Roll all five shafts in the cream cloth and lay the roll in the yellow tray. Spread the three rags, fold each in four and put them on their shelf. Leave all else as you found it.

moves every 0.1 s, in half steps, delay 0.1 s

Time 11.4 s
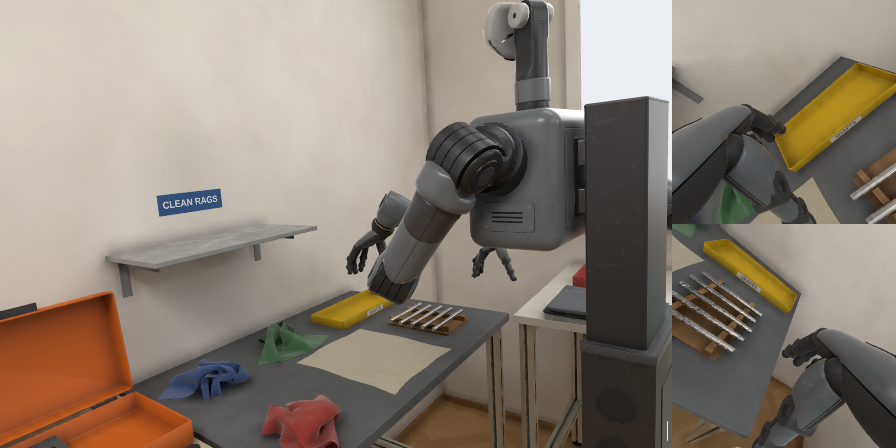C508 R612597595499600500427499569096t517487622i529606623m506607625r482607621e695545517 L519583582499600500573500432096t517513622i529394623m506393625r482393621e524564480

hold
hold
R500500498
hold
R498500500t500503501i500497501m500497500r500497500 L498500498
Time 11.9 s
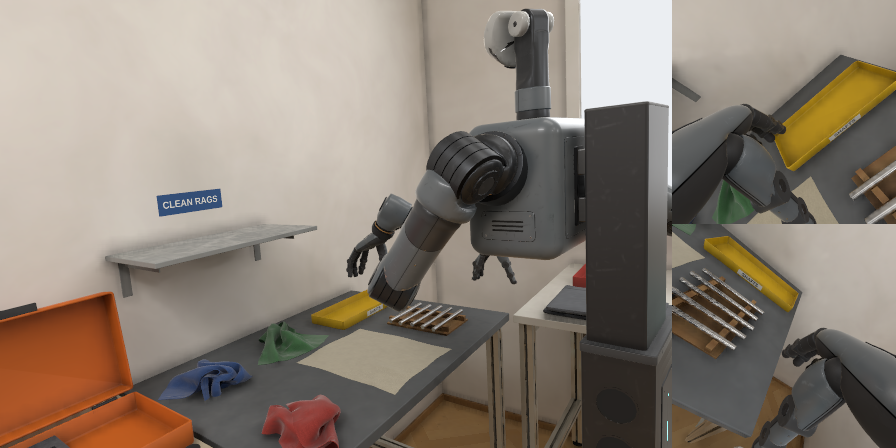C508 R612597595499600500427499569096t517487622i529606623m506607625r482607621e695546517 L519584582499600500573500432096t517513622i529394623m506393625r482393621e524565480

R492502498t500508502i499492501m500491500r501491500 L495498484502500502500e483502485
R486504493t500511501i499489501m500488500r501488500 L489494470e477506471
R482504489t500511501i499488500m500488500r501489500 L484492455504498504500e484512459
R479504487500498500500t500511500i499489500m500488500r501488500 L482490445504498504500e486516449
R475506487t500511500i499489500m500488500r501488500 L481488435504498504500
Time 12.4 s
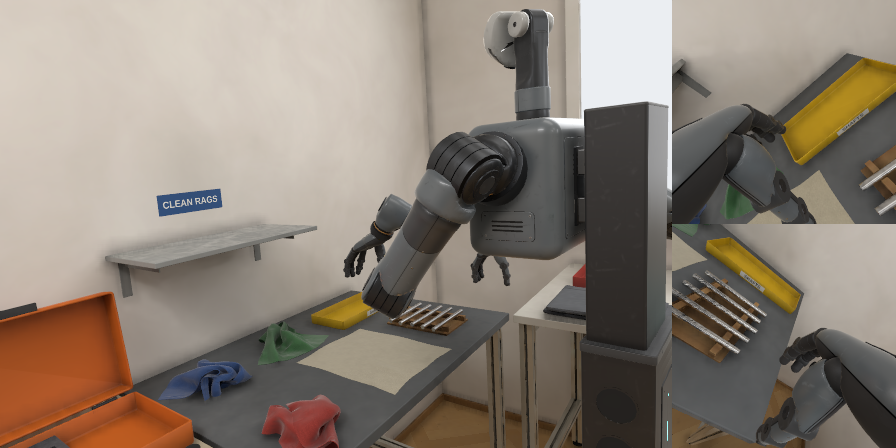C508 R608598593499600500427499568072t517502624i527590625m506591625r483591621e694548518 L516582573497600503574504432096t517513622i529394623m506393625r482393621e520567471

R471508487t500511500i499488500m500488500r501488500 L477486429506498506500
R467508485500498500500t500511500i499489500m500488500r501488500 L473486423506498508500
R465508482t500510500i499488500m500488500r501488500 L472484415506498508500
R463508480500498500500t500509500i499488500m500488500r501488500 L472482409508498506500
R463510480t500509500i499494500m500493500r500495500 L472482407508498508500
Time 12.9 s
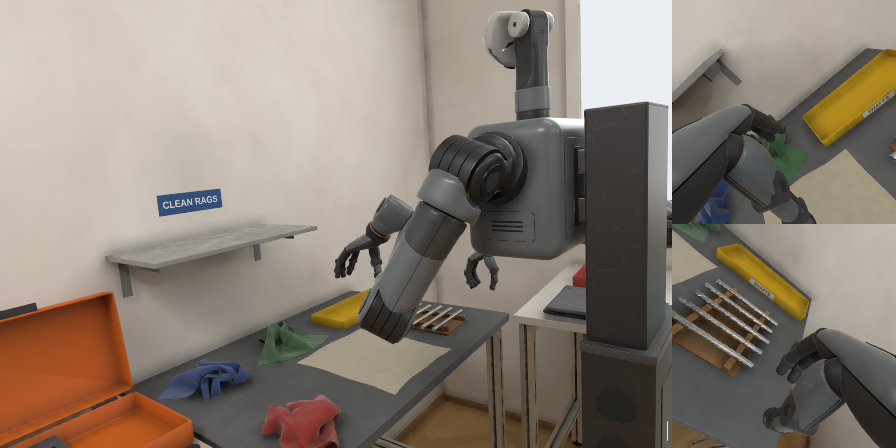C508 R599600589500600500426500567037t517518624i526571625m506571625r485571621e690554519 L509578551490599509574514434096t517513622i529394623m506393625r482393621e517571449

R461510480500498500500t500510500i499494500m500495500r500494500 L470482403506498508500e492492394
R459510480500498500500t500503499i500496499 L468482401506498508500e497484386
R459512480500498500500t501512497i499490498m500494499 L466482398508498508500e507478380
R463510480500498500500t500501500i500499500m500499500 L470484407508498508500e523478387
R475506485500498500500t500508498i500496499m500498499 L481488435504498506500e555502430
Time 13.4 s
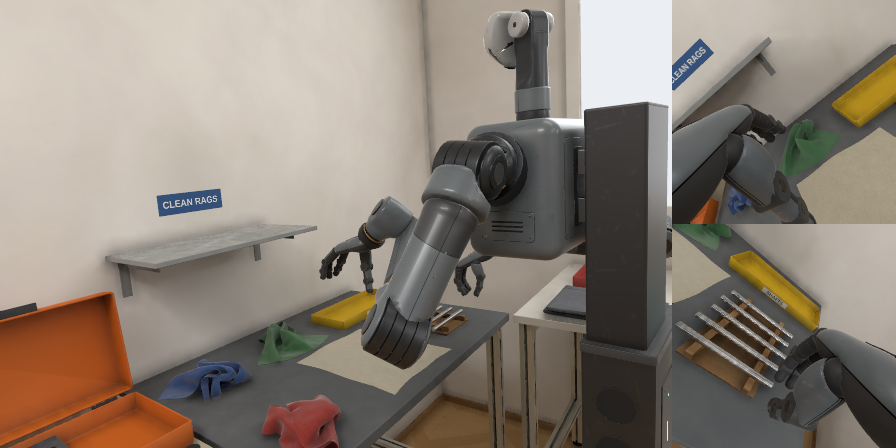C508 R588603583500600500425500566017t517529623i525562624m506564624r486565621e684561521 L499572522481597517573525437096t517513622i529394623m506393625r482393621e519567417

R484504491t499498501i500504501m500501500 L491490466502500504500e605542482
R488504497 L493494478502500504500e667568527
R490504498 L491496478502498504500e704562561
R490504496 L489496474500496504500e699534584
R488502493 L491498480e625510563
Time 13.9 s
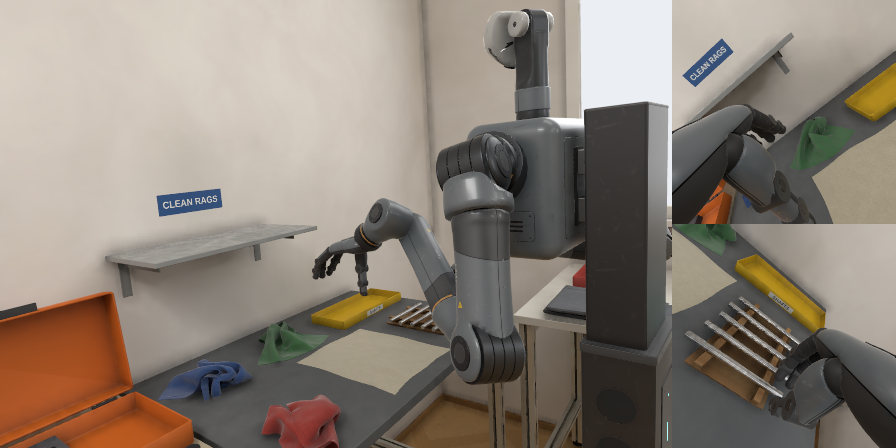C508 R585604582500600500425500566020t517529623i525565625m506565624r486565621e681563522 L497571516479596519573528438096t517513622i529394623m506393625r482393621e562579426

R488502493500498500500 Le547500526
L496502500
hold
hold
hold
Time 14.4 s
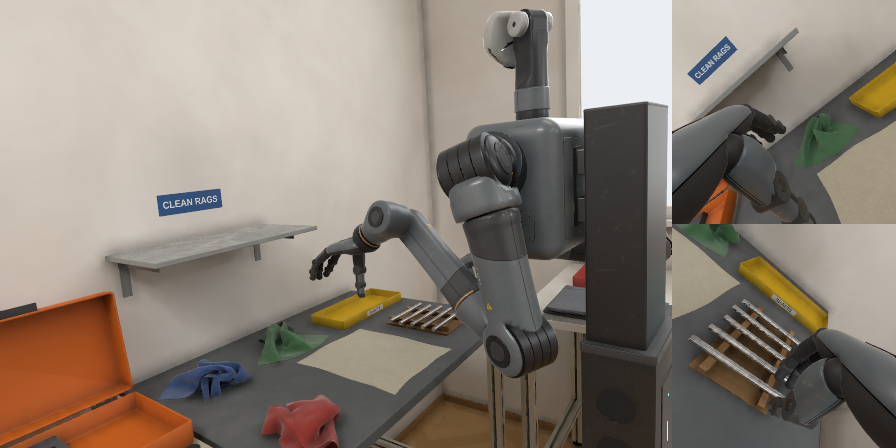C508 R583604581500600500424500565020t517529623i525565625m506565624r486565621e680563522 L497571515478596518573528438096t517513622i529394623m506393625r482393621e568579429

hold
R498500500 L498502500
R490502496 L486508493498500498500e478502489
R484506493 L472514489496500496500e455502476
R476508489 L459522482496500494500e437500467
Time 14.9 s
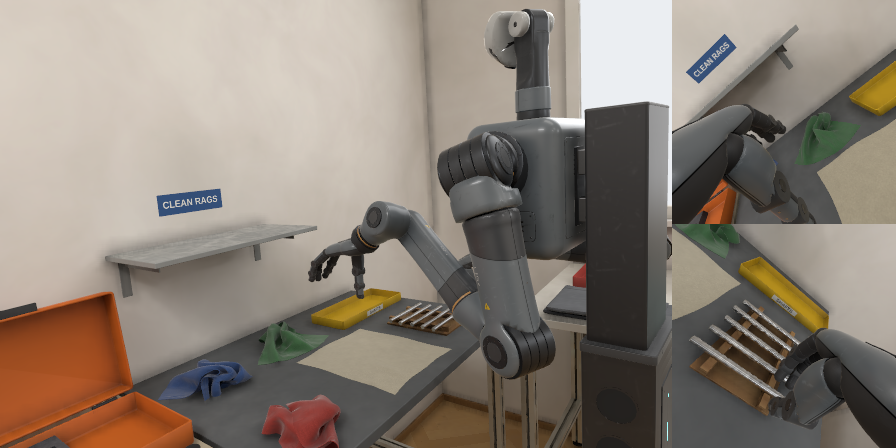C508 R582605580500600500424500565020t517529623i525565625m506565624r486565621e679564522 L494573514480597516574526437096t517513622i529394623m506393625r482393621e563579427

R469508485 L447528478494498492500e441498473
R467510485 L437532473492498492500
R465512484 L431534473492498490500
R467512487 L429538471490498490500
R471510487 L427540469490498490500
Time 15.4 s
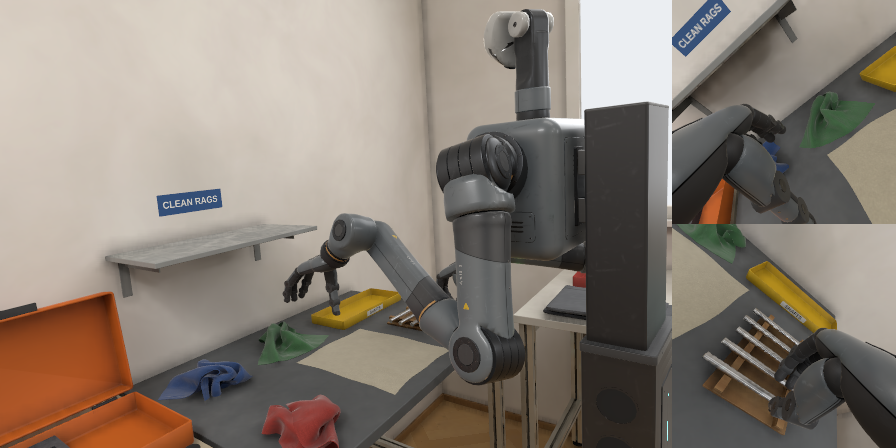C508 R572608576500600500424500565020t517529623i525565625m506565624r486565621e672569523 L475583505490599508577513437096t517513622i529394623m506393625r482393621e550579424

R476506489 L427538469492498490500
R482504491 L431536471492500492500
R490502496 L439532473492500492500
L447528478492498494500
L459522484494498496500
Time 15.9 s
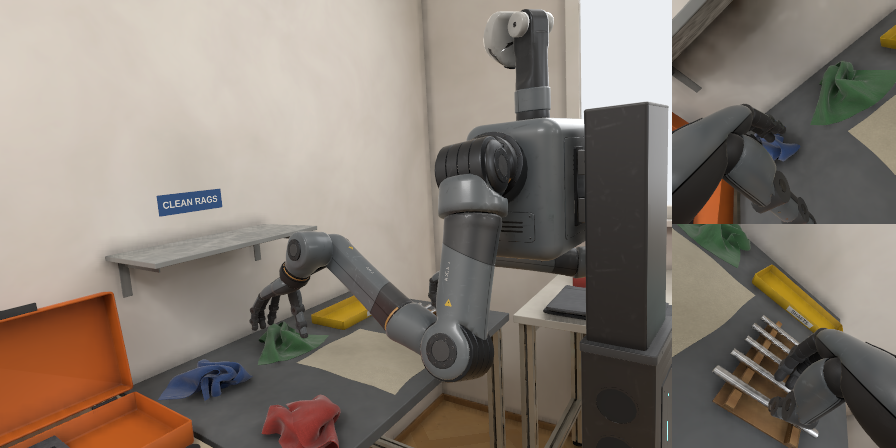C508 R569609574500600500424500565020t517529623i525565625m506565624r486565621e669571523 L459591498498600502578503437096t517513622i529394623m506393625r482393621e539578425

L470516489496498496500
L484506493
hold
hold
L502500500
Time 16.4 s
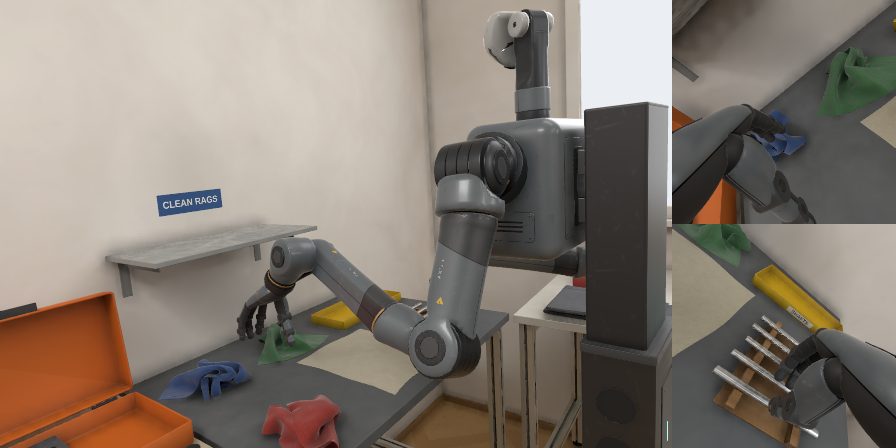C508 R569609575500600500424500565020t517529623i525565625m506565624r486565621e669571523 L455593497500600500578500438096t517513622i529394623m506393625r482393621e536577425

hold
hold
R500502500
R500506500
R502510500
R502512500
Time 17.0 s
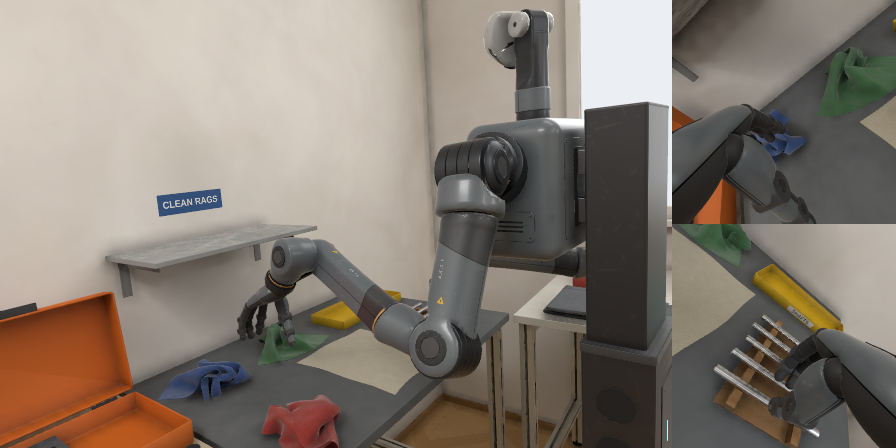C508 R569611575500600500424500565020t517529623i525565625m506565624r486565621e670571523 L455594497500600500578500438096t517513622i529394623m506393625r482393621e537577425

R500512500
R500512498500498500500
R500510498
R502510500
R502512500
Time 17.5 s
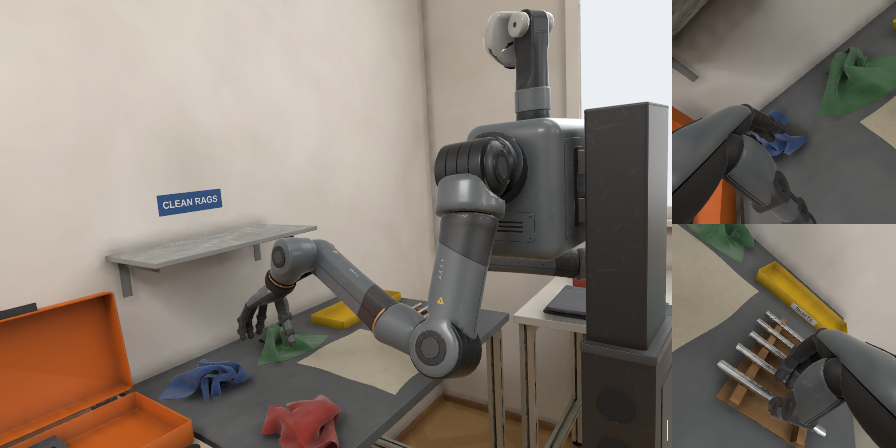C508 R569613574500600500423500564020t517529623i525565625m506565624r486565621e670571522 L455594497500600500578500438096t517513622i529394623m506393625r482393621e537577425

R500512500
R500510500
R500510500500498498500
R500512500
R500512500
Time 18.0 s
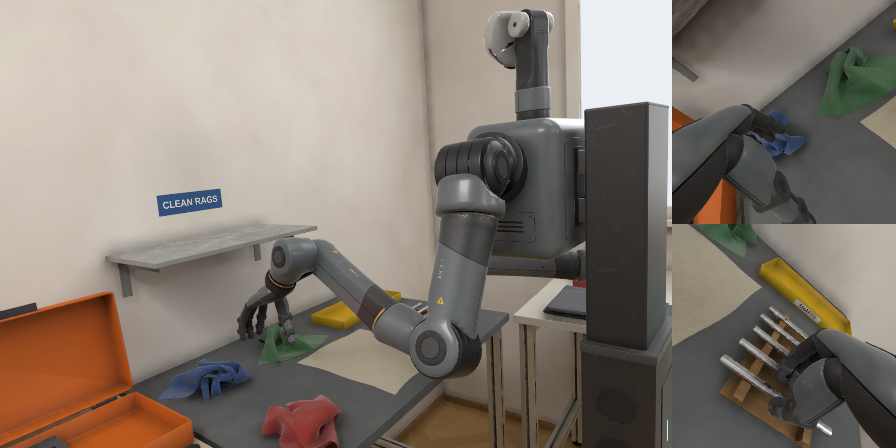C508 R569617574501600500423501564020t517529623i525565625m506565624r486565621e670571522 L455594497500600500578500438096t517513622i529394623m506393625r482393621e537577425

R500508500
hold
Rm500501501
hold
hold
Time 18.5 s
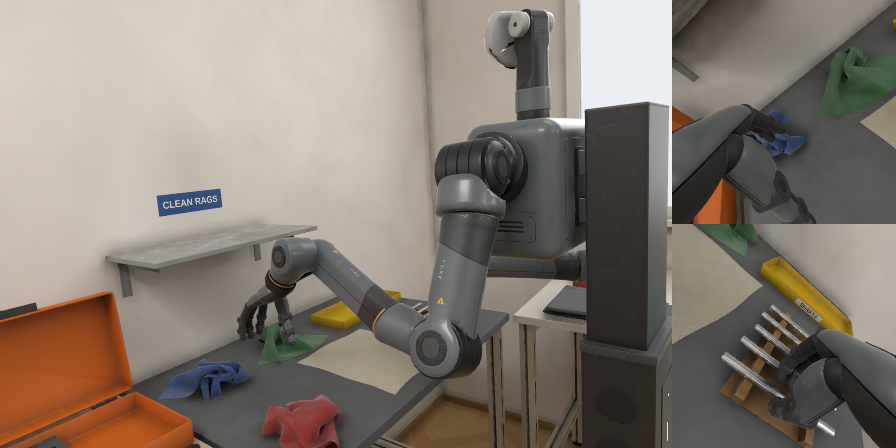C508 R569617574500600500423500564020t517528623i525565625m506564624r486565621e670571522 L456594497500600500578500438096t517513622i529394623m506393625r482393621e537577425

Rm500502501
Rt500503500i500496500m500498501r500496500
R502506500t500505500i499495500m500496500r500494500
Ri499494500m500495500r501494500
Rt500504500i499494500m500495500r501494500
Rt500499500i499494500m500496500r501494500
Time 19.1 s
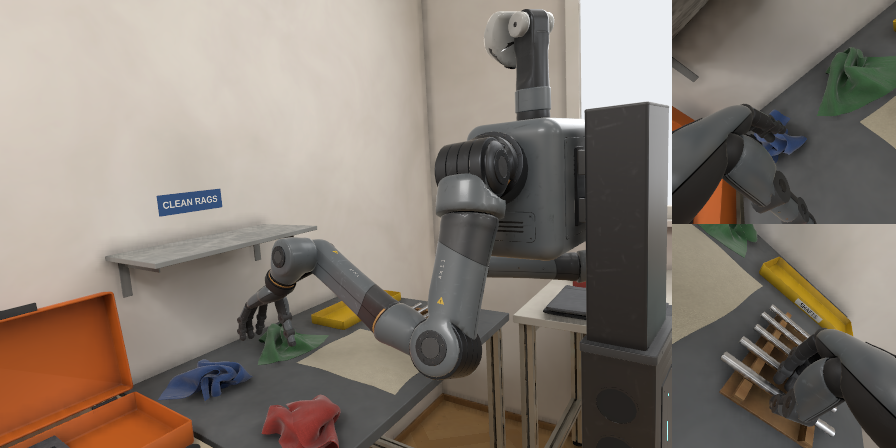C508 R569617574500600501423500564010t517533624i525559625m506559624r486559621e670571522 L456594497500600500578500438096t517513622i529394623m506393625r482393621e537577425

Ri499494499r501494500
Rt501506498i500497498m500500499
R500502500500500500500t502516496i500495498m500498499r500497499
Rt503523492i499491496m500496498r500497498
Rt502519494i499491497r500496498
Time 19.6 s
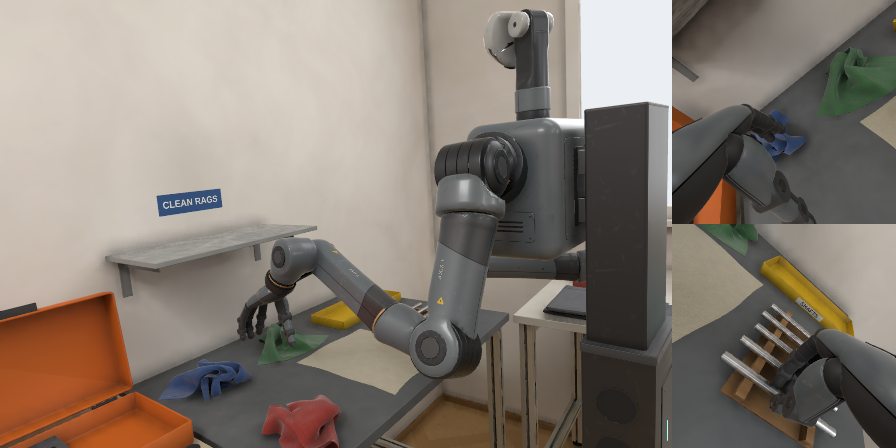C508 R569618574500600500423500564006t517534623i524556625m506557624r487554622e670571522 L455594497500600500578500438096t517513622i529394623m506393625r482393621e537577425

Rt502519493i499489496m500495498
R500502500t502520493
hold
hold
R500484500
R496464500
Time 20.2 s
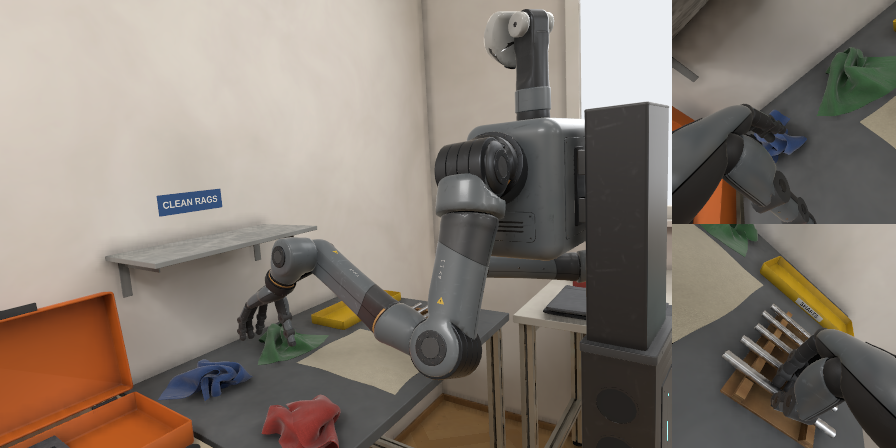C508 R569616574500600500423500564000t517540622i524553624m506554623r487552621e670571522 L456594497500600500578500438096t517513622i529394623m506393625r482393621e537577425

R478450495t502512496m500497499
R456448488t502509497i499492497
R435466483t501494503i500501501m500501502r500501501
R448488488t501497503i500499501m500498502
Rt500499502r500501501
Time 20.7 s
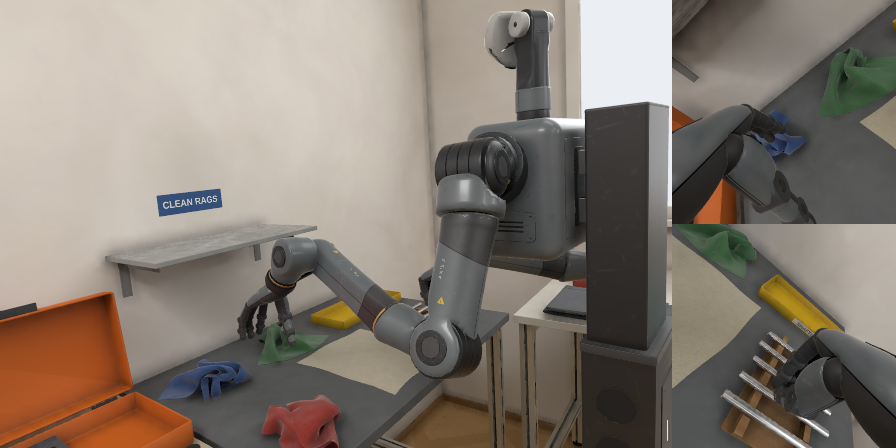C508 R558607571501600500423500564000t517540623i524553625m506552625r487551621e660576526 L455594497500600500578500438096t517513622i529394623m506393625r482393621e537577425

Rt500501500m500499500
Rt501509497i499493498m500497499
R512502503t501506497i500496498m500500499r500502500
R524508505t501498499i500505500m500505499r499507500
R542516510t501491501i501510501m500508501
